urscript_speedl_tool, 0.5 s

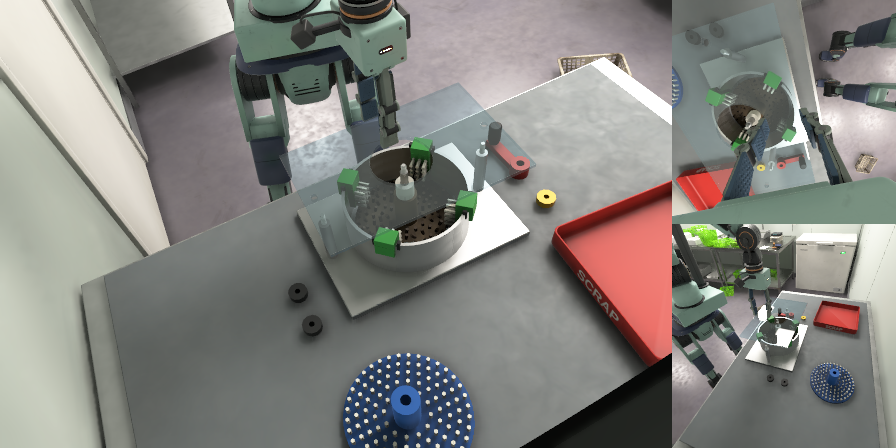R -16 540 587, 0 100 1, -40 -1 92, 54. Base. Camera 1578, -12 80 59, 99 14 0

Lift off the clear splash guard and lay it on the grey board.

speedl(in_tool([0.154, -0.048, -0.031, 0.01, -0.01, 0.87]), a=5)
rq_move(173)
set_base([0.000, 0.000, 0.000])
